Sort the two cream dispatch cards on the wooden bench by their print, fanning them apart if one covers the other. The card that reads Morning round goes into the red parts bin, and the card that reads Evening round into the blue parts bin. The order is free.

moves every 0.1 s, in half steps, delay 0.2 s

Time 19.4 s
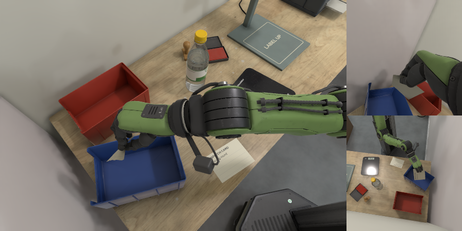C561 R470605289454588489415460534000t515539624i521549625m504549625r488547621e584595299

hold
R503500501500500500500
hold
R502502499
R503518483500494504500t503513496i500498499m500497499
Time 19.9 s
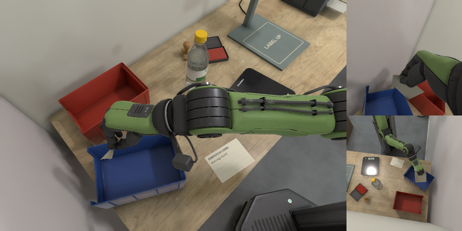C561 R465606290455588488415462537000t515539624i521549625m504549625r488547621e579592297

R508536468500488511500
R513556466500486515500
R517568473501486517500
R515574485503486516500
R511572495506490513500
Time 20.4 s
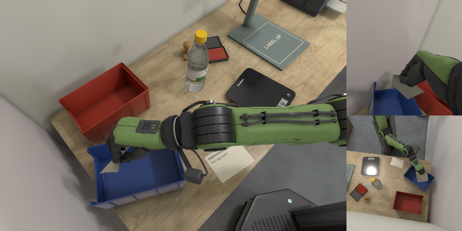C561 R467615284449584484416455530000t515540624i521549625m504550626r488547621e583596295

R509568500505492511500
R510562502505492511500
R512556501507494510500
R512550501506494508500
R512544503505496507500
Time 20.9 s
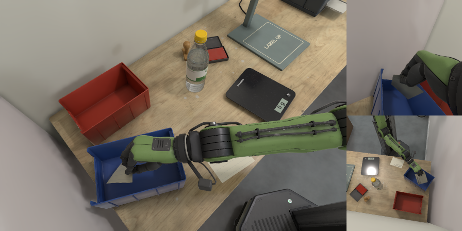C561 R469634283441579483420444520000t515540624i521549625m504550626r488547621e590599294

R513540501508496503500
R514532498508496499500
R514524498509498496500
R512518497507498495500
R509512496505498496500
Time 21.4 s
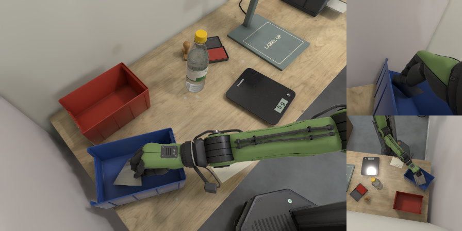C561 R473644283439578486421440513000t515540624i521549625m504550626r488547621e591600293

R505506498
R502502499502500499500
hold
hold
R500496500t502509497i500499500
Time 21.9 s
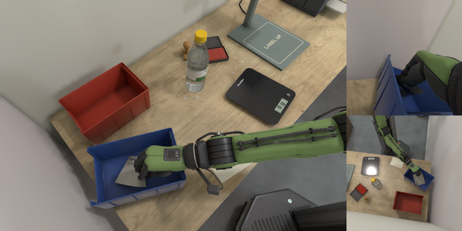C561 R475647283441580488419442510000t515540624i521549625m504550626r488547621e592601292

Rt501503499m500499499
R500496500t500499500i500501500m500501500r500501500
R500494500t500498500i500501500m500502500r500503500
R500494500t500497500i500503501m500504500r500504500
R500492500t500497500i500505501m500505500r500505500
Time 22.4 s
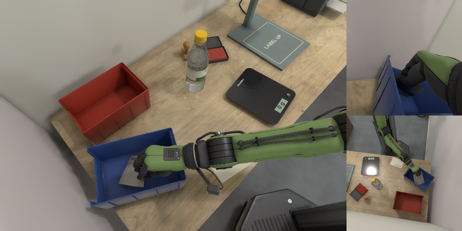C561 R475646283441580488419442510000t515538625i521550625m504550626r488547621e592601292

R503482501501500502500t500488499i500518500m500513500r500513501
R505470502t500487500i500518500m500514500r500517501
R510458502t500493500i500514500
R512448501499500503500i500505499
R514444498r499502500
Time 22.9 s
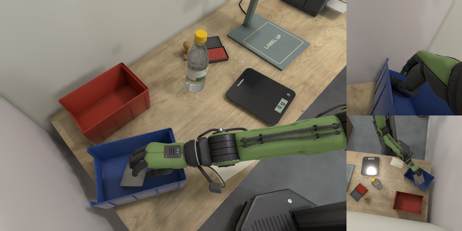C561 R475641283441580488420441509025t515525624i521565626m504565625r488564622e594601294

R515448495
R511466495501500502500
hold
hold
R500502500500500500500
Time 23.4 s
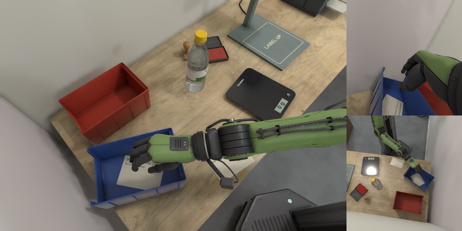C561 R479629283439579488420440509027t515526624i521567625m504567626r487568622e599602298

R503500501t500505500i500497500m500495500r500495500
R523494512t500506500i500496500m500494500r500494500
R545490524504498500500i500496500m500494500
R564488535506496499500t500501500m500499500
R575492541507496497500t501504499i500498500m500498499
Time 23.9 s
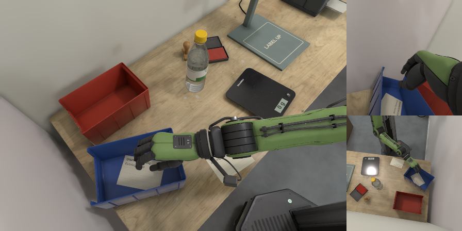C561 R482628285439579488420440509018t515530624i521564625m504563626r487563622e601602300

R583506544507494495500t500502500i500498500m500499500
R586522545508492494500t500503499m500498499
R582538542509490491500t500506498i500497499m500498499
R575550541507492490500t500499500i500499500m500501500
R572560540506492489500
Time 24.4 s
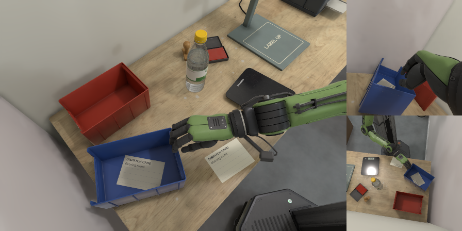C561 R503630296443582490418443499011t515534624i521561625m504560625r487562622e619598318

R567564538506494489500m500501501
R562564536506494489500
R558560531505496491500
R552554529503496492500
R549550527504496494500
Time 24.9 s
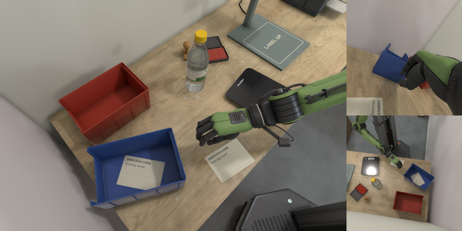C561 R522647307452588492413452491013t515533624i521561625m504561626r487562622e632591328

R543544523504498494500
R538538521502498495500
R531530517502500495500
R525526513
R514514507
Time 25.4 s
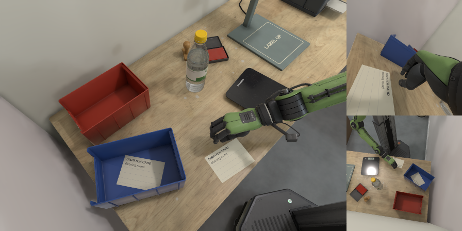C561 R534659313457590493411457488013t515533624i521561625m504561626r487562622e637589329

R505504502
hold
hold
R495510498
R490518498503502501500
R492518497503502501500
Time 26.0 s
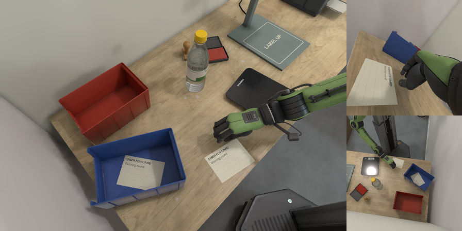C561 R536662315459591493410458488013t515533624i521561625m504561626r487562622e639589329

R497514497
R504508494
R509502490
R513502485499498498500
R518502481497498499500t500498501
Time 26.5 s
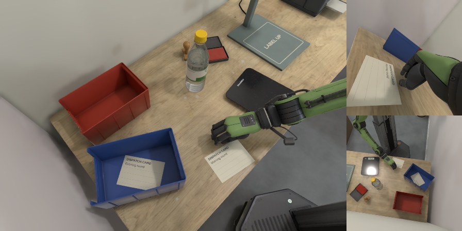C561 R535665314458590495410457488012t515534624i521561625m504561626r487562622e638592325

R521502478497498499500t500497501
R524500476499498498500t501496502
R526500475499498498500
R526502475497498499500t501495502
R527502477497498499500t501495501
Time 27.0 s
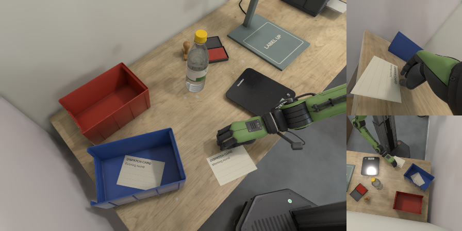C561 R540665309459591493410458487010t514535624i521561625m504561626r487562622e642592324

R523502479499498498500t501494501
R518502486t501493501
R515502489499500498500
hold
Rt501493501
